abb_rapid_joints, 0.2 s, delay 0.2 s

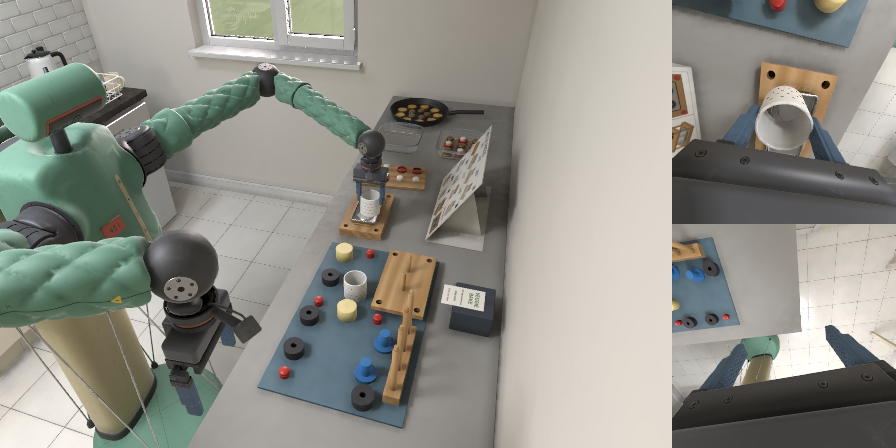R joints -14 124 24 106 123 -86 26, 653 -487 1312, 0 0 -100, 0 -100 0, 110. L joints 107 66 -115 103 -86 79 -63, 748 474 993, 0 0 -100, -99 13 0, 67. Torso joints 690. Base. Camera 935 -865 1900, -18 78 -60, 98 21 -3
T_ROB_R: MoveAbsJ [-14.3,123.9,23.5,106.2,123.0,-86.2,26.5], vmax, fine, tool0;
T_ROB_R: g_MoveTo 110.0;
T_ROB_L: MoveAbsJ [107.0,66.1,-115.1,102.7,-85.5,78.8,-62.9], vmax, fine, tool0;
T_ROB_L: g_MoveTo 67.0;
Set_torso [689.8];
Set_base [0.0,0.0,0.0];

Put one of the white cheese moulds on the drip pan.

T_ROB_R: MoveAbsJ [-14.4,124.0,23.6,106.0,123.1,-86.3,26.4], vmax, fine, tool0;
T_ROB_L: MoveAbsJ [108.6,71.8,-116.5,98.7,-85.8,80.0,-72.4], vmax, fine, tool0;
T_ROB_L: g_MoveTo 63.2;
Set_torso [688.4];
